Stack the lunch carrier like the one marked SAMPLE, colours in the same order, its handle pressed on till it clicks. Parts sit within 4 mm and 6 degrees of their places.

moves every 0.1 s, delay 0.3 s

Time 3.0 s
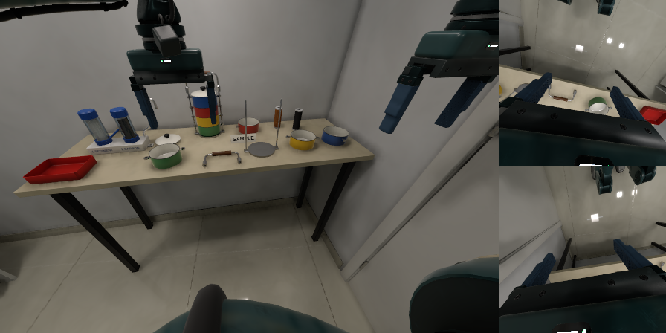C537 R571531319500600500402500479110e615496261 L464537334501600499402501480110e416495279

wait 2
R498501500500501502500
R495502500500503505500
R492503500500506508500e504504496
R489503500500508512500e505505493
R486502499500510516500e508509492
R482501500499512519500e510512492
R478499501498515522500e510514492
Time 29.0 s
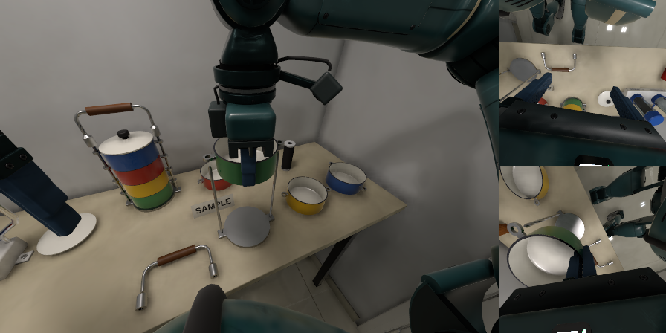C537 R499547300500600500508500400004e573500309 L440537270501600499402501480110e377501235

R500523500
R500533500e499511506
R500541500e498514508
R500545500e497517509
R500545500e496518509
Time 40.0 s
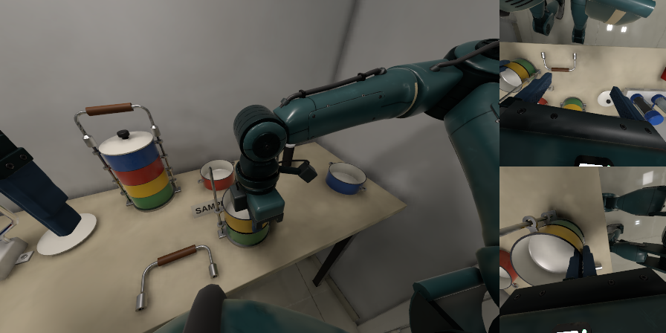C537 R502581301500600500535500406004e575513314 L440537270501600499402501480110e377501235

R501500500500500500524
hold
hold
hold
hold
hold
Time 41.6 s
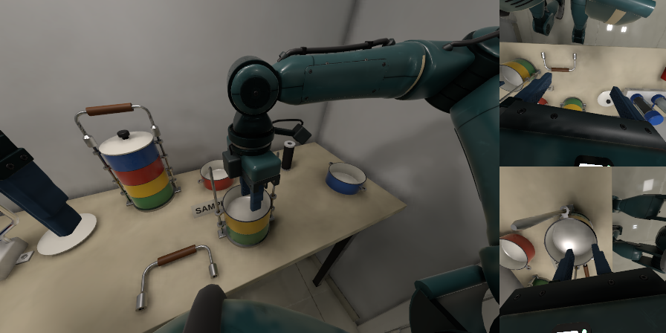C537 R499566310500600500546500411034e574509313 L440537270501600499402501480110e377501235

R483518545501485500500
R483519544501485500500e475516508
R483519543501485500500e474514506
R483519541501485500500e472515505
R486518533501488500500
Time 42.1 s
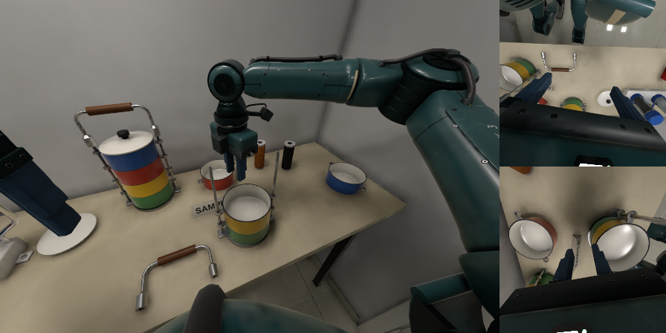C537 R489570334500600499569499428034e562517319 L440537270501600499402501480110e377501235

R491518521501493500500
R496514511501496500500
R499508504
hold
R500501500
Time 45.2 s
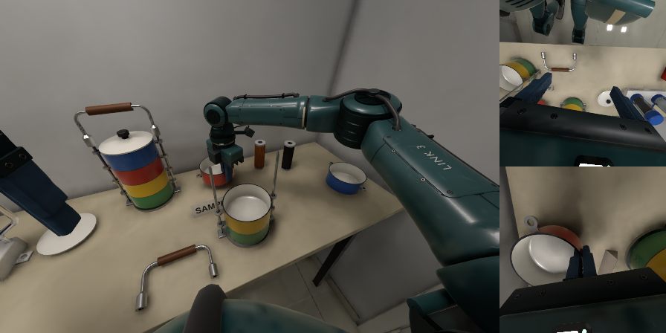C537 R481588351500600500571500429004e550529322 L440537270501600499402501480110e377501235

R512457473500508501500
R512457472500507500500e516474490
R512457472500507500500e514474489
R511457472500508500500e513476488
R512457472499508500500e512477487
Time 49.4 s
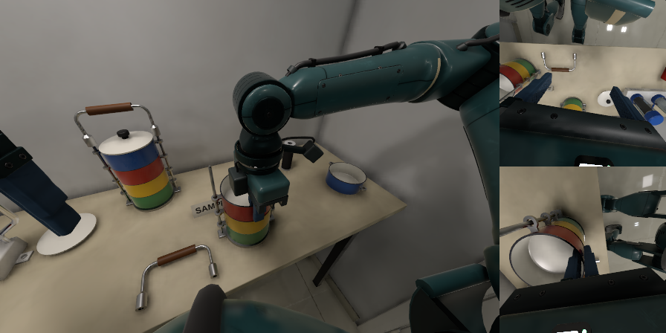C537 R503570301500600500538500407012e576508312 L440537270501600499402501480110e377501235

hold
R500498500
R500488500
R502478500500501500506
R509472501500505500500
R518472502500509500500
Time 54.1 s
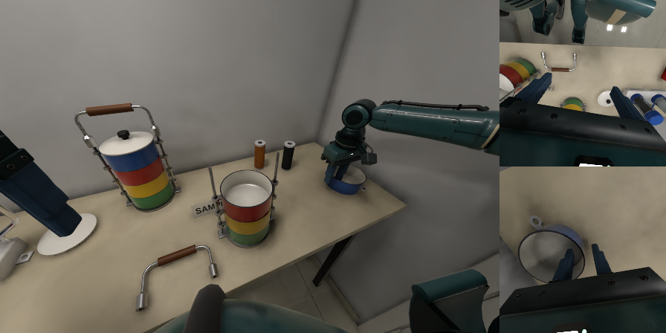C537 R566591351500600500406500466034e614529294 L440538270501600499402501480110e377501235

hold
hold
hold
hold
R500498500
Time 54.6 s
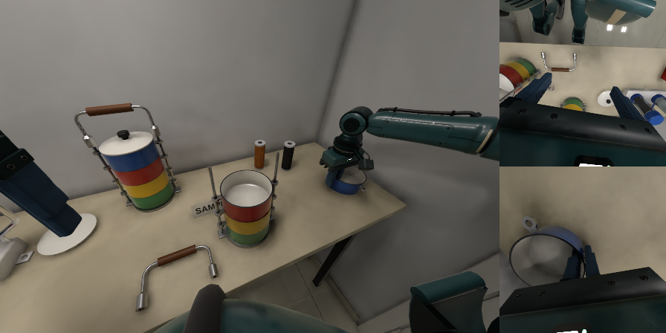C537 R566596351500600500406500465004e614530294 L440538270501600499402501480110e377501235

R499489499
R496478498500498500500
R489472493500492500500
R483469487500485499500e497488500
R479467484500482499500e496485500
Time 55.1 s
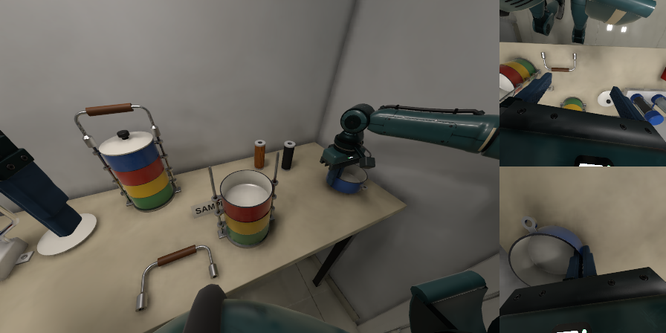C537 R565591350500600500407500464004e614529293 L440538270501600499402501480110e377501235

R478467483500482500500e495486501
R477468483500482500500
R477468483499482500500
R477468483499482500500
R477468484500482500500
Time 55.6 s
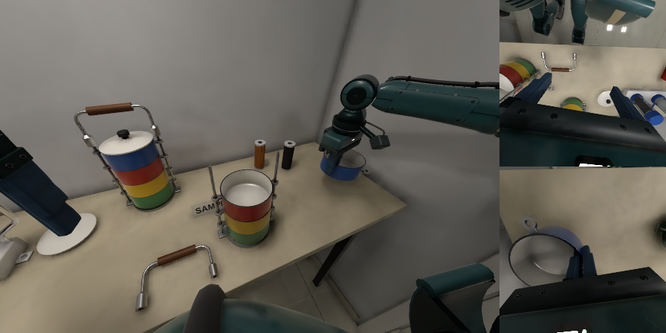C537 R555574342500600501422500437004e612522294 L440537270501600499402501480110e377501235

R477468483500482500500
R477468483500482500500e488482504
R478468483500482500500e487481503
R478468483500482500500e486483504
R476470483500482500500e484483505
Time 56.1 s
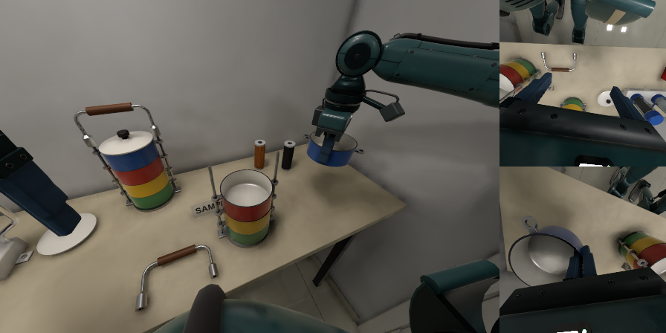C537 R544558333500600500445500416004e608516296 L440537270501600499402501480110e377501235

R475472482500482500500e482482505
R473475480500482500500e481483505
R472478479500482500500e480484505
R470481478500482500500e478484505
R469484477500482500500
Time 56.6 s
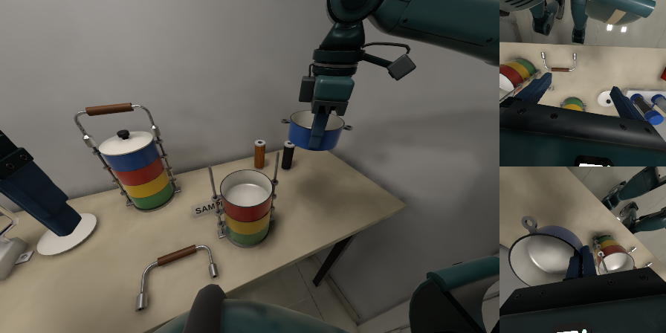C537 R531542324500600500477500403004e600507298 L440537270501600499402501480110e377501235

R469490476500482501500
R469495477500482501500
R470501478500483500500
R472506479500484500500e477493506
R479508484500488500500e483495504
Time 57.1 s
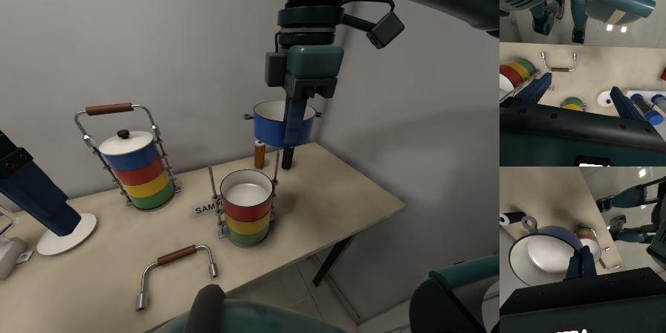C537 R514534311500600500511500401004e587499301 L440537270501600499402501480110e377501235

R487506490500492500500e489498503
R493504495500496501500e494500502
R496502497500498501500
R498501499500499500500
hold
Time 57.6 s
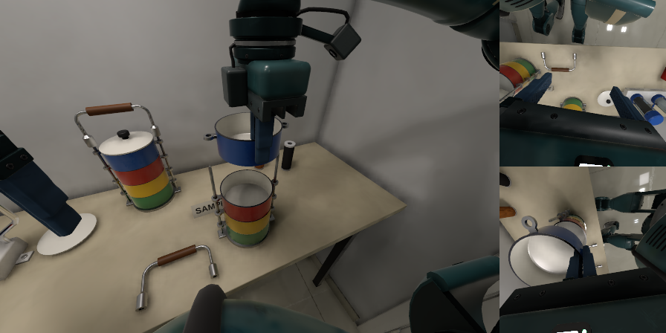C537 R503537303500600500534500406004e577496304 L440537270501600499402501480110e377501235

R500500500
hold
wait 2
R501509498
R502519496500499500500
R501522497
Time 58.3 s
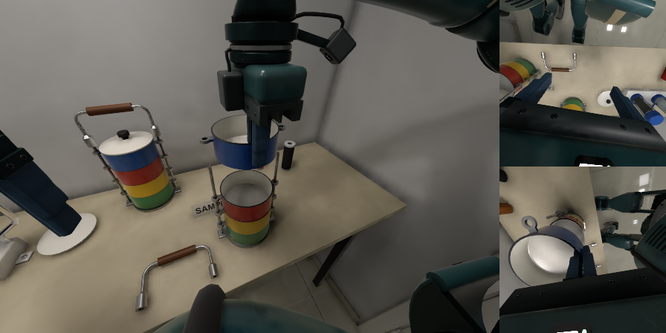C537 R502538302500600500535500406004e576496305 L440537270501600499402501480110e377501235

R500519499
R500516499
R500514500e502503501
R500513500e502501500
R500513500
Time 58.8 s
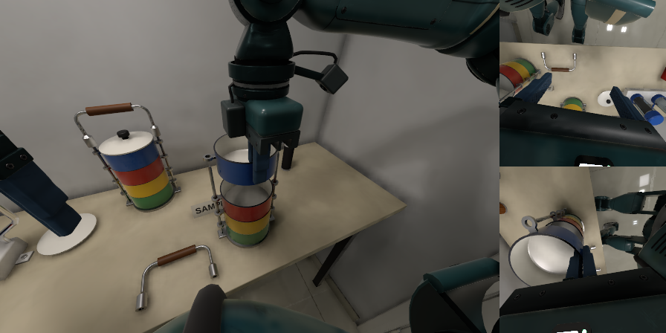C537 R503546301500600500536500407004e577499307 L440537270501600499402501480110e377501235

R500516500
R501519500
R500517500
R500513500
R500507499
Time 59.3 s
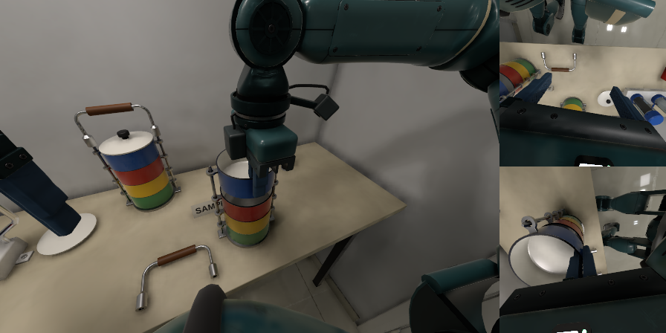C537 R503555301500600500536500407004e577502309 L440537270501600499402501480110e377501235

hold
R501503500500500500500
hold
R501503500500500500524
hold
R500503500
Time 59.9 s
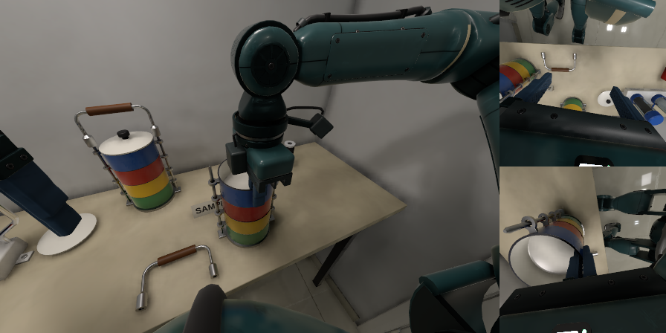C537 R503559301500600500536500407004e577504310 L440537270501600499402501480110e377501235

hold
hold
hold
R500498500
R500490500
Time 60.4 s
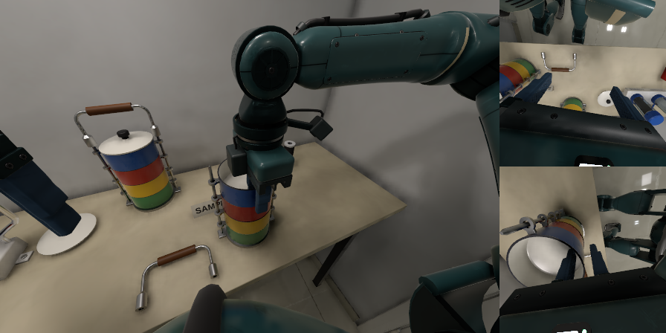C537 R503560301500600500536500407028e577504310 L440537270501600499402501480110e377501235

R500480501500500500518
R498469504500501501500
R496462508499502503500e500488492
R492460515498504505500e500489493
R489463520498506507500e498493496
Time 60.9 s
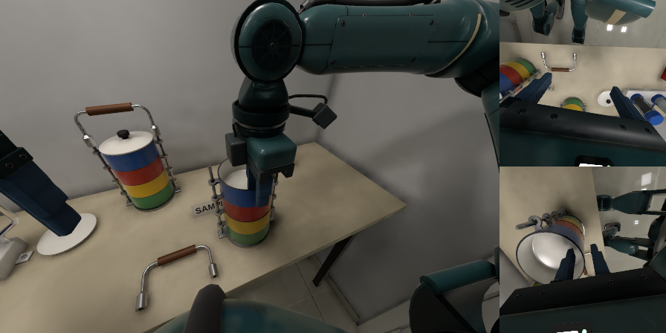C537 R503554301500600500535500407034e577503309 L440537270501600499402501480110e377501235

R490470520498506507500e497496498
R492477516498505506500
R496487509499503503500
hold
hold
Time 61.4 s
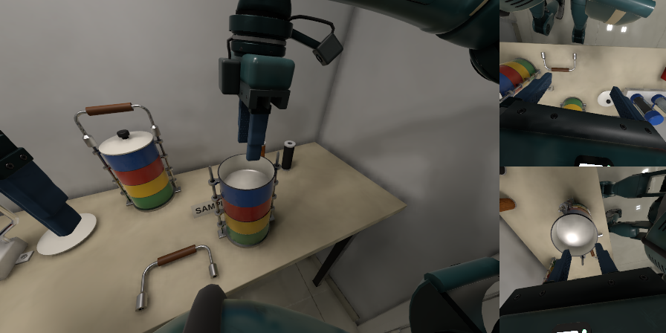C537 R498534311488599497527500404046e577498306 L440537270501600499402501480110e377501235

R500500500
hold
B499502500
B498505500
B497509500
B496512500
B495516500
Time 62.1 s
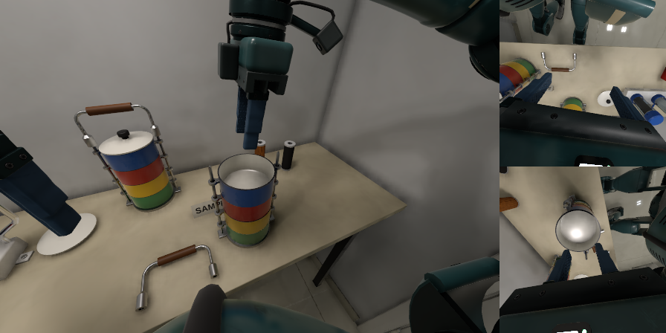C538 R498533311487599497526500403046e576498306 L440537270501600499402501480110e377501235

B494519500
B493522500
B492525500
B491528500
B490530500
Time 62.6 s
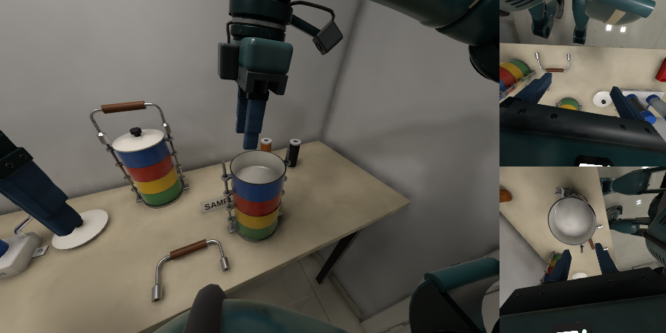C537 R498533311487599497526500403046e575498305 L440537270501600499402501480110e376501234

B490532500
B489534500
B489536500
B488537500
B488538500
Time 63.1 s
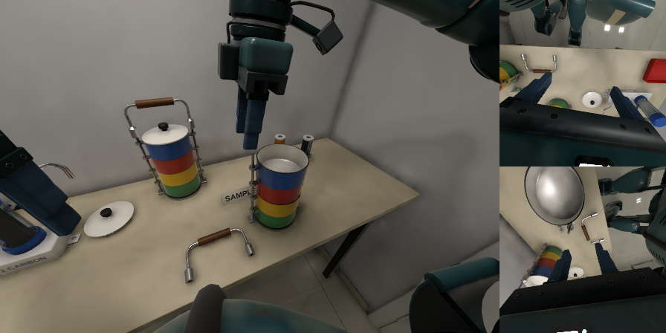C537 R498533311487599497526500403046e574498305 L440537270501600499402501480110e375501234

B487538500
B487539500
B487539500
B488538500
B488538500
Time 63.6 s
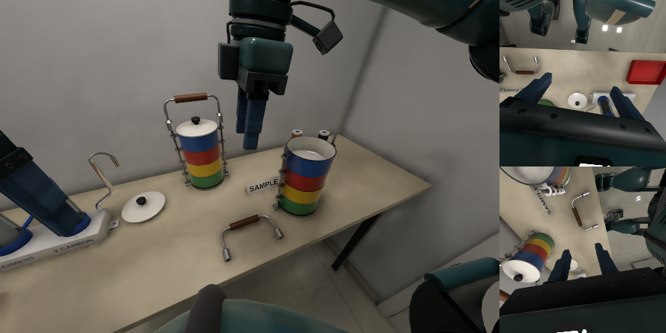C537 R498533311487599497526500403046e576498306 L440537270501600499402501480110e377501235

R500500500 B488537500
B489535500
B489533500
B490532500
B490530500
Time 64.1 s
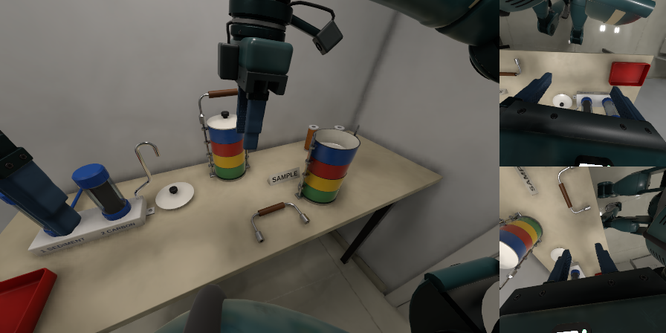C537 R498533311487599497526500403046e576498306 L440537270501600499402501480110e377501235

B491527501
B492524500
B493521500
B494518500
B495515500
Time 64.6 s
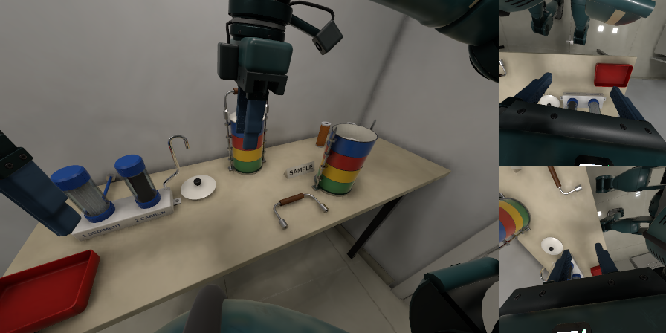C537 R497533311487599497526500403046e576498306 L440537270501600499402501480110e377501235

B497512500
B498508500
B499504500
hold
hold
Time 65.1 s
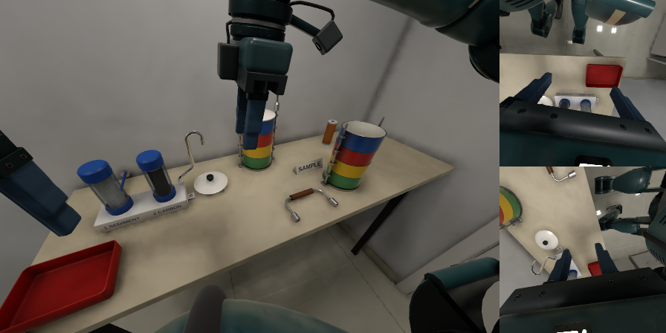C537 R497533311487599497526500403046e576498306 L440537270501600499402501480110e377501235

hold
hold
R496508507500502503500
R492518516500505506500
R489528526500507509500
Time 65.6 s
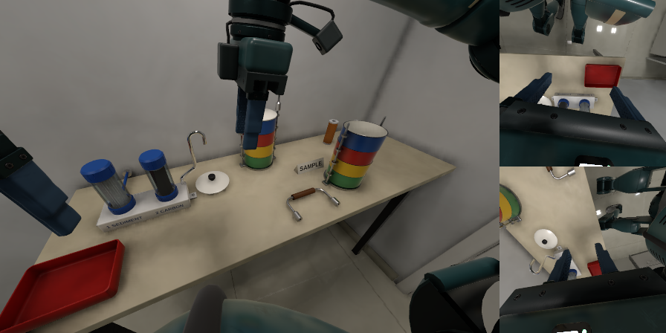C537 R497533311487599497526500403046e576498306 L440537270501600499402501480110e377501235

R486534531500509512500
R484538534499510513500e508524510
R483538536499511513500
R483538537500511513500
R483538537500511514500
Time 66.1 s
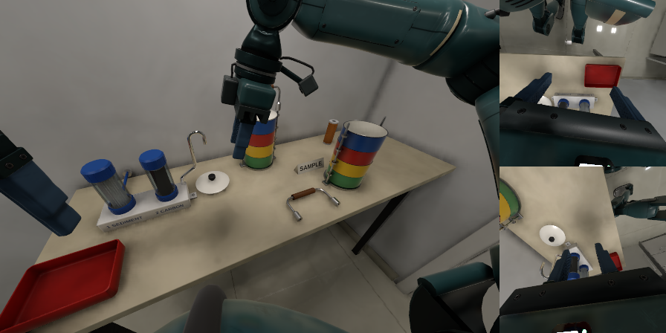C537 R492546323472596498514502401046e579506310 L440537270501600499402501480110e377501235

R483538536500511514500
R483538536500511514500e499526508
R482538534500510513500
R481536529500508511500
R483529519500505507500
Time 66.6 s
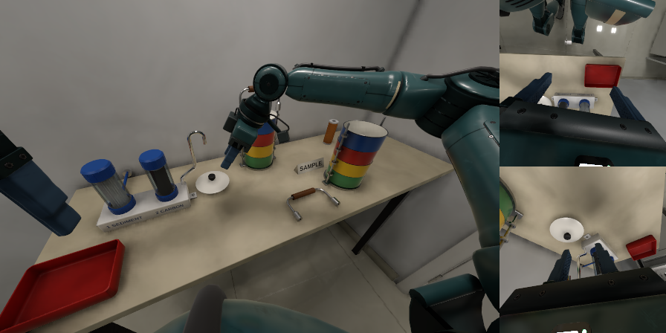C537 R482566343450586505493502400046e581521315 L440537270501600499402501480110e377501235

R486520509
R491511503
R496505501
hold
hold
